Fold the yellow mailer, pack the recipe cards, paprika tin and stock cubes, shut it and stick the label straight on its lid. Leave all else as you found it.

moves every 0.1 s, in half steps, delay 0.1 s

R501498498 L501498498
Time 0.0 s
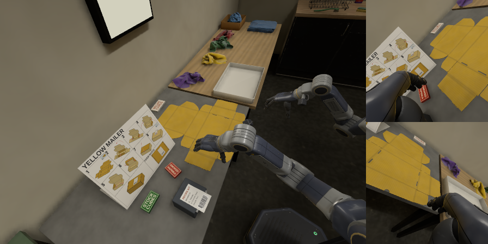C547 R614667417500600500425500566096t515488623i521606624m504606625r487607622l472604602e690668388 L521657351500600500575500434096t515512623i521394624m504394625r487393622l472396602e595657323

L499498498
L498492499502500501500
L492482502507500504500e487500500
L487472506511502507500e478502496
R499498496 L481462508513502509500e472500496
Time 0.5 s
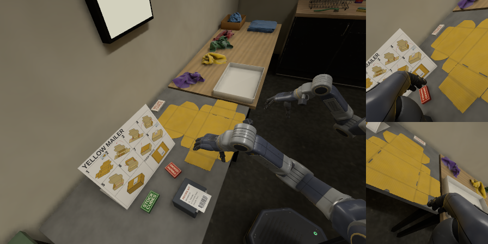C547 R615667417500600500425500566096t515488623i521606624m504606625r487607622l472604602e690668388 L520655352498600503575504434096t515512623i521394624m504394625r487393622l472396602e592657323

L480450510516502510500e465498496
L478440511519504513500e458498494
L478432511522506516500e453500489
L481424512524506516500e445500485
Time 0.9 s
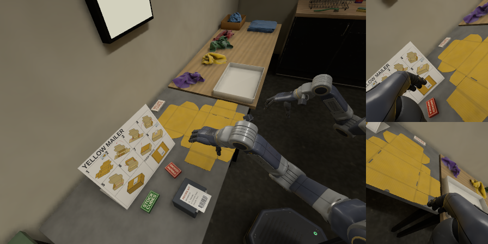C547 R614667417500600500425500566096t515488623i521606624m504606625r487607622l472604602e689668388 L516645355491599513573516433096t515512623i521394624m504394625r487393622l472396602e586657322

L485420513524510518500e440498481
L489418512523512520500e438498475
L497420509520514519500e432498468
L507424508516518518500e428498461
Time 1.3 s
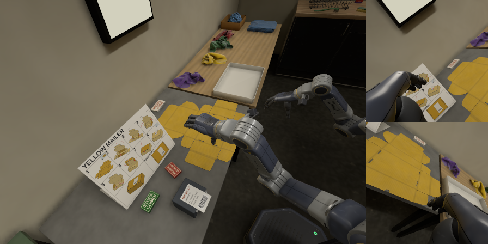C547 R614666417500600500425500566096t515488623i521606624m504606625r487607622l472604602e690668388 L512625359478592532563539433096t515512623i521394624m504394625r487393622l472396602e570656316

L517434507514522519500e430496454
L525446507512524517500e432496447
L531462505507524515500e432496439
L534474500502524512500e429492431
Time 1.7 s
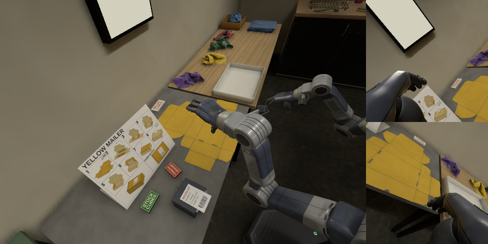C547 R614667417500600500425500566096t515488623i521606624m504606625r487607622l472604602e690668388 L515613362472586543548551429096t515512623i521394624m504394625r487393622l472396602e558655309

L534488494497524509500e431488425
L529498487492520509500e435484417
L525506480490516509500e440476412
L519514473490512509500e448476405
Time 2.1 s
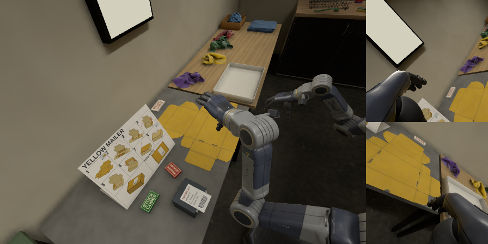C547 R614666417500600500425500566096t515488623i521606624m504606625r487607622l472604602e690668388 L522610361472585545529552420096t515512623i521394624m504394625r487393622l472396602e540651287

L512522469490510507500e455474401
L506530465487506506500e463468398
L503540461484504503500e471466398
L502552458481502499500e480462399
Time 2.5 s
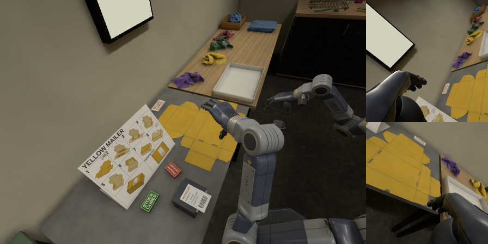C547 R614667417500600500425500566096t515488623i521606624m504606625r487607622l472604602e690668388 L525615355470587539522546414096t515512623i521394624m504394625r487393622l472396602e533647271

L502562451480500496500e491466400
L501568448481498491500e500468404
L502570445479496487500e506468408
L503570441481494485500e513468412
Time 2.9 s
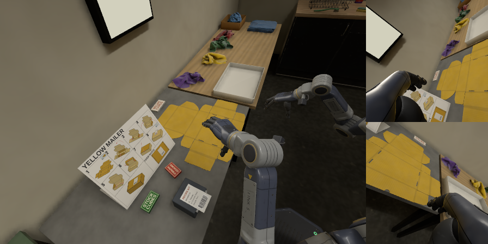C547 R614666417500600500425500566096t515488623i521606624m504606625r487607622l472604602e690668388 L525629345472592526523533408096t515512623i521394624m504394625r487393622l472396602e531639249

L505568440482494482500e518470421
L507566441484492480500e521474431
L510560445484492482500e521474439
L512552448487492483500e522476447
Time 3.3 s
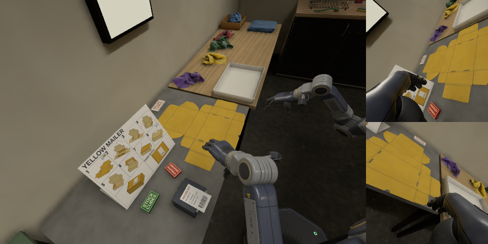C547 R614666416500600500425500566096t515488623i521606624m504606625r487607622l472604602e689668388 L526644332484598512531516406096t515512623i521394624m504394625r487393622l472396602e534633231

L511544453489492484500e522478454
L511536459492492486500e519484467
L509528468494492487500e516490476
L510520476495494491500e511490482
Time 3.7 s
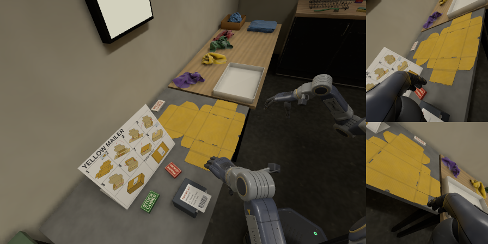C547 R614666416500600500425500566096t515488623i521606624m504606625r487607622l472604602e689668388 L529655321495600503538504407096t515512623i521394624m504394625r487393622l472396602e539628221

L506512486496496495500e505492490
L504504493e501496498
hold
hold
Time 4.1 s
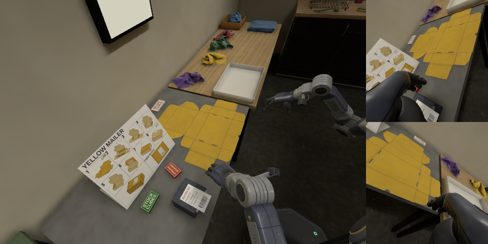C547 R614667416500600500425500566096t515488623i521606624m504606625r487607622l472604602e689668388 L530658317500600500541500409096t515512623i521394624m504394625r487393622l472396602e541627217

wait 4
L504498499
hold
hold
hold
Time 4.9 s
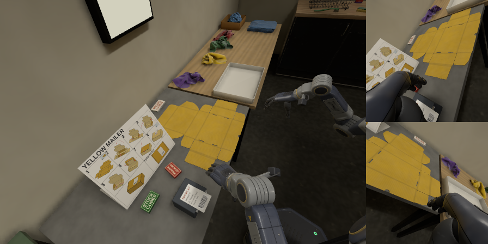C547 R614666416500600500425500566096t515488623i521606624m504606625r487607622l472604602e689668388 L530658317500600500541500409096t515512623i521394624m504394625r487393622l472396602e541627218

L501500498
R495494497502496501500e504490507
R488486495505488503500e512478519
R481478493507482502500e517464530
R476474489507478504500e524452537 L502498499
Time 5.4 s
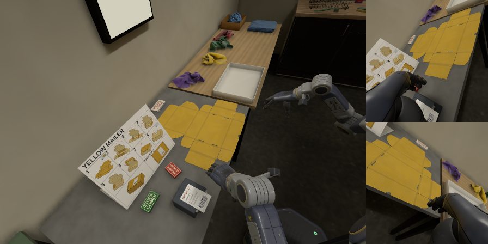C547 R612665416499600502421498561096t515488623i521606624m504606625r487607622l472604602e691666390 L530658317500600500541500409096t515512623i521394624m504394625r487393622l472396602e541627217

R473474481506474505500e529438541
R478478475504472501500e534428542
R481480470502472499500e532420538
R486486469498474499500e533418532
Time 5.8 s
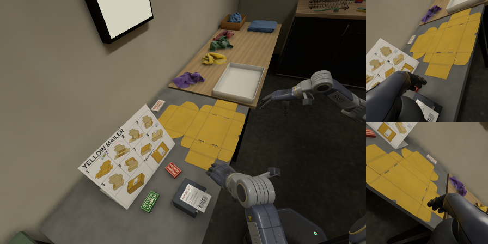C547 R606659412497600506410495544096t515488623i521606624m504606625r487607622l472604602e697653399 L530658317500600500541500409096t515512623i521394624m504394625r487393622l472396602e541627217

R495492470495478497500e535418525
R500496473493484498500e526424517
R501498477493490498500e522434512
R503500482495492497500e515448508
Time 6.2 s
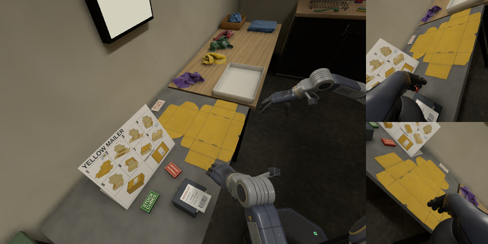C547 R605658406499600502405498531096t515488623i521606624m504606625r487607622l472604602e704635405 L530658317500600500541500409096t515512623i521394624m504394625r487393622l472396602e541627217

R505500488495496497500e507470504
Re502488501
hold
hold
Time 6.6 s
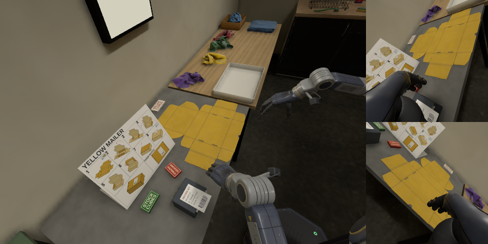C547 R605658404500600500404501528096t515488623i521606624m504606625r487607622l472604602e706627406 L530658317500600500541500409096t515512623i521394624m504394625r487393622l472396602e541627217

hold
hold
R501498498
R503498497
R503498497
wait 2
R502502499 L502504499
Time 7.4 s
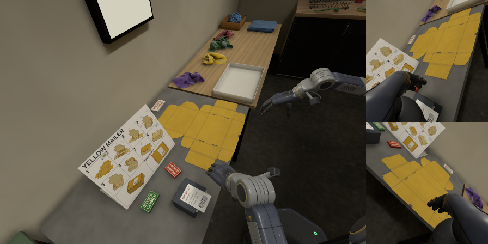C547 R606658404500600500404500528096t515488623i521606624m504606625r487607622l472604602e706627406 L530658317500600500541500409096t515512623i521394624m504394625r487393622l472396602e541627217

R502514499e500514500 L502514499e499516502
R501532498e500530500 L501530498e498530501
R499544498e500542500 L501544498e500544500
R499546498e500544500 L500546500e500546500
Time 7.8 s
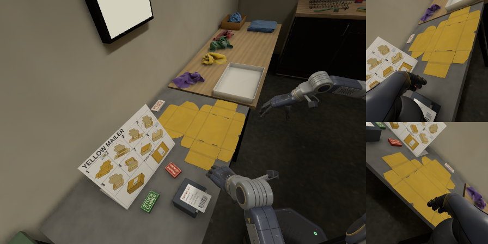C547 R606663403500600500404500528096t515488623i521606624m504606625r487607622l472604602e706631405 L530663317500600500541500409096t515512623i521394624m504394625r487393622l472396602e542630217

R502544499e500544500 L502544499e501542502
R502540499e500542500 L501540498e498542501
R502540499e500542500 L501540498e498542501
R501540498e500542500 L502540499e499542502
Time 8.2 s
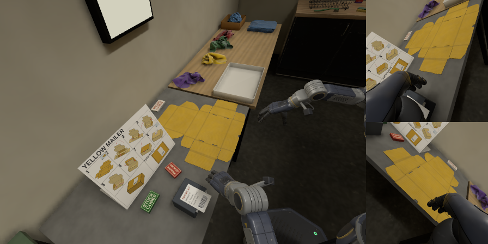C547 R606673404500600500404500528096t515488623i521606624m504606625r487607622l472604602e706640405 L530673317500600500541500409096t515512623i521394624m504394625r487393622l472396602e542640217

R501538498e500540500 L502538499e499538502
R502528499e499532502 L502528499e496530501
Re497518503 Le494516502
hold
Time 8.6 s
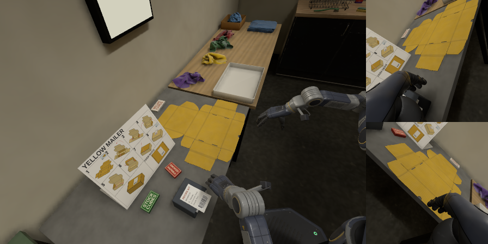C547 R606680404500600500404500528096t515488623i521606624m504606625r487607622l472604602e706649405 L530680317500600500541500409096t515512623i521394624m504394625r487393622l472396602e542648217

L501498498
hold
hold
B500499500
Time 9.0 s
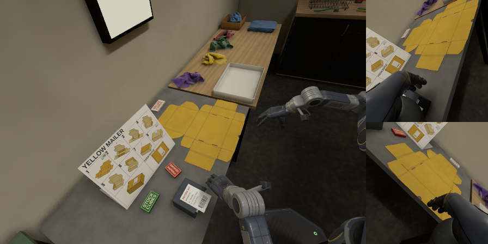C547 R606680404500600500404500528096t515488623i521606624m504606625r487607622l472604602e706649406 L530680317500600500541500409096t515512623i521394624m504394625r487393622l472396602e541649217

B504494502
B512485505
B520474508
B527464510
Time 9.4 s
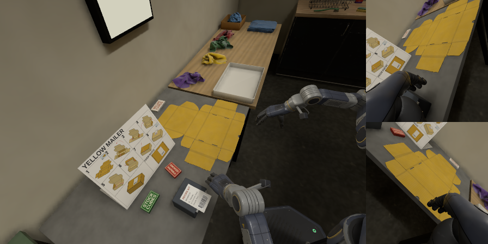C547 R605680407500600500404500527096t515488623i521606624m504606625r487607622l472604602e705649410 L530680320500600500542500409096t515512623i521394624m504394625r487393622l472396602e542649220

R502504508 B533457512
B536453513
B537452514
B536454514
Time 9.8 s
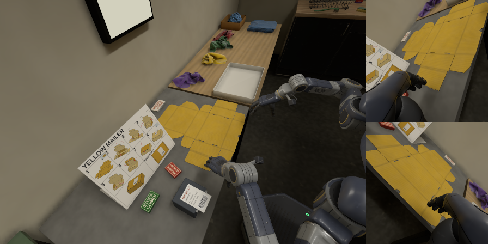C547 R602680431500600500403501524096t515488623i521606624m504606625r487607622l472604602e702649434 L531680341500600500545500411096t515512623i521394624m504394625r487393622l472396602e546649239

B533458513
B528464511
B522472508
B514482505
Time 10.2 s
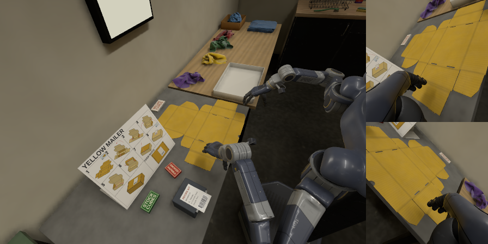C547 R598681452500600499402501520096t515488623i521606624m504606625r487607622l472604602e698649460 L530680360500600499548500412096t515512623i521394624m504394625r487393622l472396602e549649258

B505492502
hold
hold
hold
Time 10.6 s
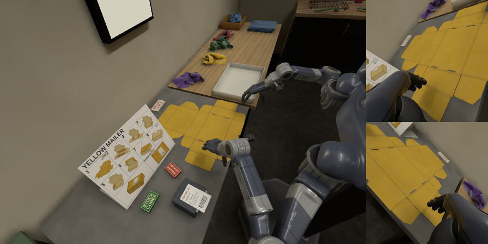C547 R597680454500600500402500519096t515488623i521606624m504606625r487607622l472604602e697649466 L530680362500600500549500413096t515512623i521394624m504394625r487393622l472396602e550649263

hold
hold
hold
hold
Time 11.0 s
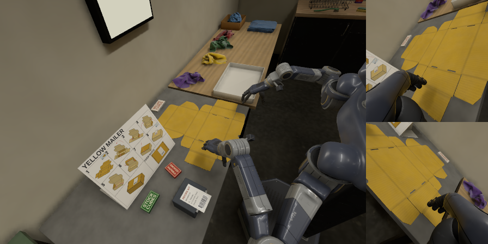C547 R597680455501600500402501520096t515488623i521606624m504606625r487607622l472604602e697649466 L530680362500600500549500413096t515512623i521394624m504394625r487393622l472396602e550649264

hold
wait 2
Ri499500500m500493500r500499500
Ri497500500m500467494r500480501l501492504
Ri495500500m501445473r501448487l503463506
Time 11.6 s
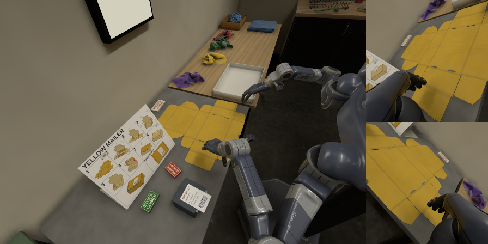C547 R597680455500600500402500520096t515488623i521606624m504605625r487606622l472604602e697649466 L530680362500600500549500413096t515512623i521394624m504394625r487393622l472396602e550649264

Ri495500500m502449457r502437457l507439486
Rm502472461r502458447l506447460
Rr502486461l505473456
Rm500497492r501499487l501496474
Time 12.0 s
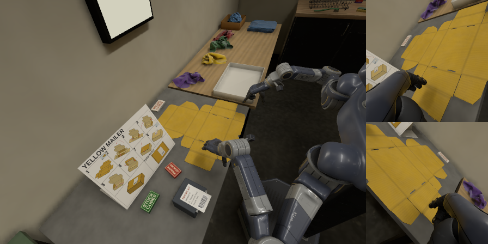C547 R597680455500600500402500520072t515488623i515605624m506545585r489540583l478543590e697649466 L530680362500600500549500413096t515512623i521394624m504394625r487393622l472396602e550649264

Rm500500494r500500498l500500491
Rr500500498
R500500494501500502500t500503501i500492502r500501497l500500496 L501500504
R488510462503502511500t500511502i500483500 L493508540500504500500
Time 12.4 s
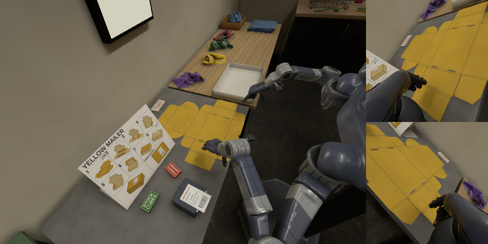C547 R597680455500600500402500520072t515488623i515605624m506544575r490540569l479538563e697649466 L530680362500600500549500413096t515512623i521394624m504394625r487393622l472396602e550649264

R475524424507504523500t500511501i500484497 L485518582500508500500
R465530406507506529500t500512500i500488491r500500499 L479522604502508501500
R464528402507506529500t500509497i501488484 L478522609502508501500e445500596
R466526402507504531500t500510491i501489487 L480522606502510501500e454496597
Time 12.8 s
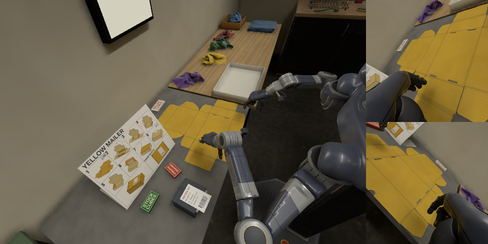C547 R592685442486599504404486522050t515500625i515586621m506544574r490540566l479539560e694658465 L527683377500600500545500411096t515512623i521394624m504394625r487393622l472396602e540650277

R469526403507504531500t500512483i501491492 L482520606502510501500
R470528409507506529500t500509485i500498498 L482522606502508501500
R472532421507504525500t500508493i500499499 L479522604502508501500
R482542447505502517500t500503502i501494498m500500499r500500499l500501499e486548467 L481526598502508501500
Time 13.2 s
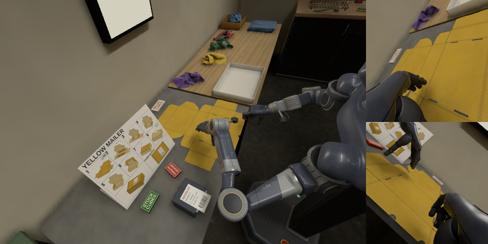C547 R583691421465593509410464524030t516515610i516574608m506544574r490540566l479539560e682678458 L522689401500600501538501408096t515512623i521394624m504394625r487393622l472396602e532650298

R493548475503502510500t501500500i500499500m500499500r499500500l500501500e509516483 L483528589503508503500
R498534494t501501497r500500501e515502493 L489540560
Rt500501496m500500501r500500501e508500498 L496548528502502501500
Rt500502498 L498534507
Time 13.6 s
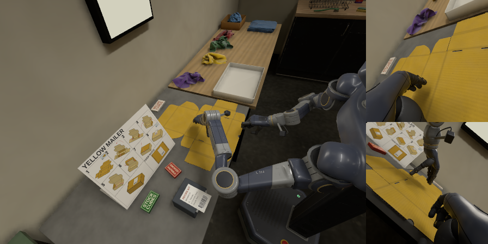C547 R580700414458590512414456525026t516517608i517573607m506543574r490540566l478540559e681685453 L518696419500600501533501406096t515512623i521394624m504394625r487393622l472396602e531652315

Rt500504499i501496499m500500499r500500499 L499512498
Rt500509498i501491497m500500497r500500497l500500498
Rt500501500i500501500m501500500r500500499l500499500
Rm500500501r500500501
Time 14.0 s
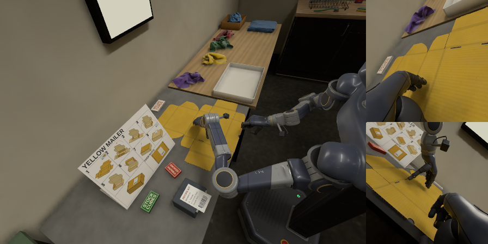C547 R580700414458590512414456525019t516522606i517569607m506543573r490540565l478540559e682685453 L518700420500600502533502406096t515512623i521394624m504394625r487393622l472396602e531654316

hold
L502506499
L502524499
L502536499
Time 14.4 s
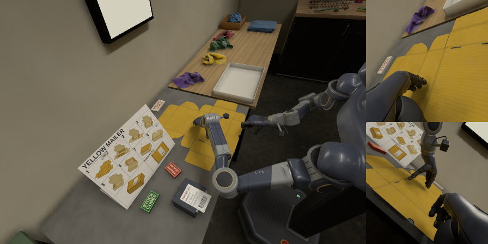C547 R580700414458590512414456525023t516521606i517573608m506543574r490540566l478539560e682685453 L518701420499600502533502406096t515512623i521394624m504394625r487393622l472396602e531655316

L501532498e502510501
L500520494500504500500
L498520480498512501500
L497522470498518499500
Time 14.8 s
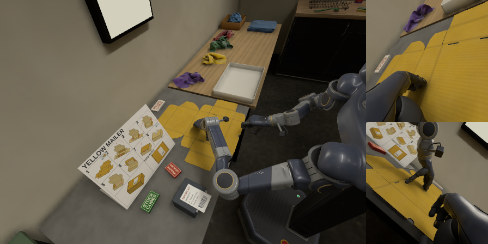C547 R581699414458590512414456525023t516521606i517574608m506543574r490540566l478539560e682685453 L518706420499600503532503405096t516513623i521394624m504393625r487393622l472396602e532657316

L494522458498524501500
L493522456500522500500t495503499
Lt494503499m500503501
Lt493503499m501504501
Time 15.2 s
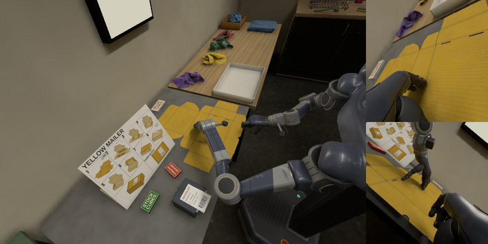C547 R581700414458590512414456525023t516521606i517574608m506543574r490540566l478539560e682685453 L518706415499600502518502402096t520510624i521394624m504391624r487393622l472396602e532658311

Lt493503498
Lt492503498
R493500506501498496500t499493504i499507504 Lt491503499m501504502
R480498523499496490500t499488511i499515515 L498522488500504500500m501505502
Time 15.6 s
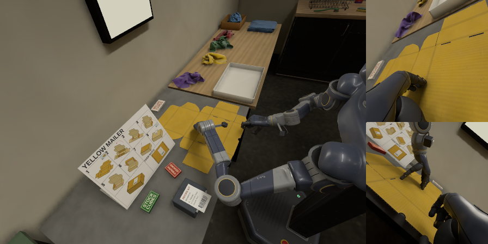C547 R581700414458590512414456525023t516521606i517574608m506543574r490540566l478539560e682685453 L518706414500600503518503402096t518512623i521394624m503392624r487393622l472396602e532658310

R471496534498494486500t499484517i499517517 Lt491502499
R468496539497492484500t500488513 Lm501507502
R468496539497492484500t500492506
R467496537498492486500t501497502e472450538 Lm501507502
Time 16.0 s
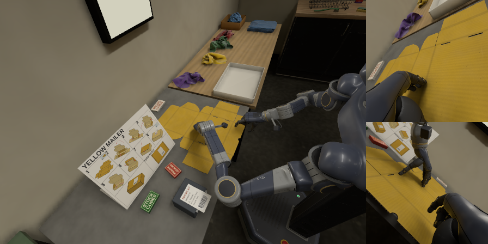C547 R576700421466594509409465521049t516504623i515592625m506543574r490540566l478539560e677680458 L518706414500600504517504402096t516513623i521394624m503391625r487393622l472396602e533658310

R467496537498492486500 Lt493500499m502508502
R468494539497492484500
R467496537497492484500t499500500 Lt493499499
R467496537497492484500 Lm502509502
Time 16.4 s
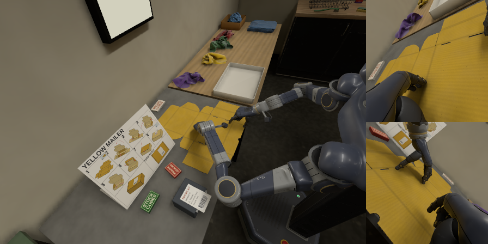C547 R568699430479598505404478515051t516502625i515592626m506543574r490540566l478539560e669666467 L518706414500600504517504402096t515514622i521394624m504392625r487393622l472396602e533658310

R468496539497492484500 Lt492498500
R467496537498492486500 Lt491497500
R467496537498494486500e467458514 Lt492497500m502510501
R467496537497494484500 Lt493496500
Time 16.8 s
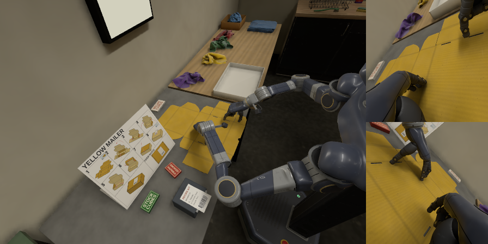C547 R562698438489599502401488510051t515502625i515592626m506543574r490540566l478539560e664660470 L517706414500600504517504402096t515514622i521394624m504392625r487393622l472396602e533658310

R470500532496494487500 Lt493495500
R479508521498496492500 Lt493494501m501510502
R491516511501498496500 Lt493493501
R497524503 Lt493492501
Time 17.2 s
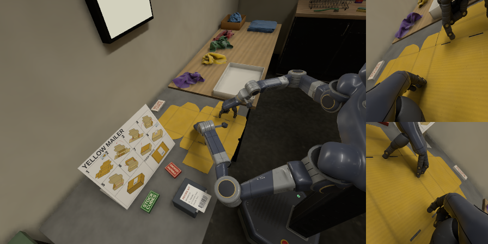C547 R557699445498600500400498506051t515502625i515592626m506543574r490540566l478539560e657654471 L518706414500600503517503402096t515514622i521394624m504393625r487393622l472396602e533658310

R498522499 Lm501511502
Lt493492501
Lt493494500
hold
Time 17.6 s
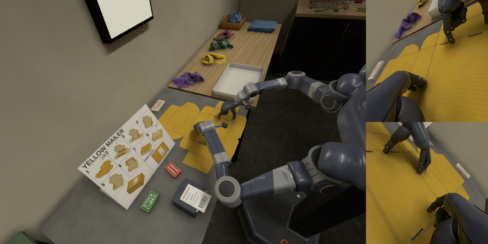C547 R556702445499600500400499506051t515502625i515592626m506543574r490540566l478539560e657656471 L518706414500600503517503401096t515513622i521394624m504392625r487393622l472396602e533658310

R500502500 Lm501512502
Lt492494500m500512502
Lt493494500
R499508498 L498520494t494494501
R499518498 L496518495
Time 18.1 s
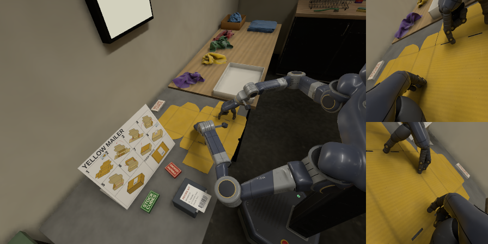C547 R557703445499600500400499506051t515502625i515592626m506543574r490540566l478539560e657656471 L518706414500600503517503401096t514513622i521394624m504393625r487393622l472396602e533658310

R499522498 L497516497t496494501
R501518498e501504498 L498514494t498494501m500511503
R505518488500504500500e501506498 L500512492498506501500t499494501
R509518481500508500500e501510498 L499514490498510501500m500510502
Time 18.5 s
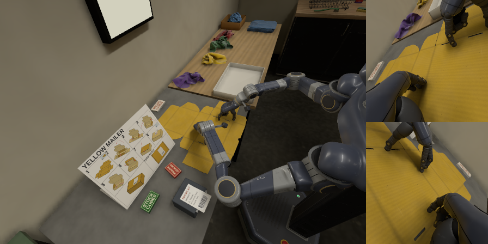C547 R556705445499600500400499506052t515501624i515592626m506543574r490540566l478539560e657657470 L518705414500600503516504401096t513512622i521394624m505395625r487393622l472396602e533658310

R513518473500510500500 L498514486498510499500
R514518469498510501500t506500500 L497514484498512499500m500508501
R512518465498510501500t510498500 L497516482498512499500
R514518464498512501500t513497500 L497516482498512499500t497498500m500506501
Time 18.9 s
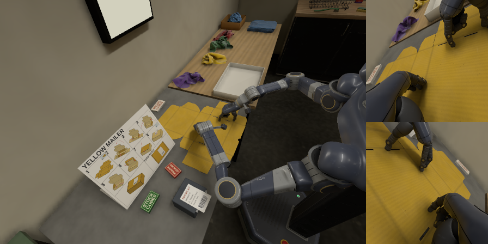C547 R558705442499600501401499513050t506504624i514594625m506543574r490540566l478539560e656657470 L517705413499600504509504400096t516509623i521394624m504397626r487393622l472396602e533659309

R514518462498512501500t514496501i501497500 L497516482498512499500m501505501
R511516466498510501500t516496501 L497516484498512501500m501504500
R507516475498508501500t517496501i501496500
Rt518497501 Lm500504500
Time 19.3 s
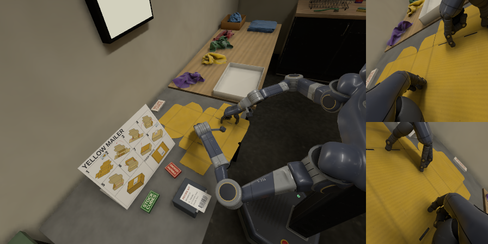C547 R560705436499600501402499520051t508503623i515593625m506543574r490540566l478539560e654660469 L517705411500600503501503400096t516509623i521394624m504397626r487393622l472396602e533660308

Rt519497501 L498514492m499503500
Rt520497501i500498501
Rt521498501 Lm499502501
Rt517498500i499498500
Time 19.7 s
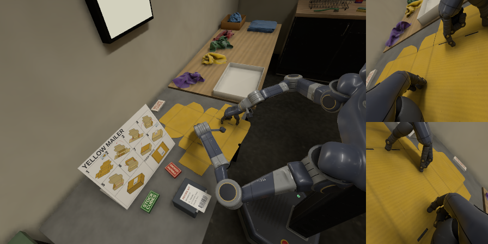C547 R560705435499600501402499521052t511501624i516591625m506543574r490540566l478539560e654660469 L517705410500600503500503400096t514509622i521394624m505396625r487393622l472396602e533660308

R504506493498502501500t507504498i499491489 L499506496m499501501
R503488495t504508491i499489484e501490504 L499496498e496490501
R508478491502502506500t500511485i501490484 L501490502500496500500m499500501
R521474485504502513500t498510484i502492491 L504486505500492500500t501502501
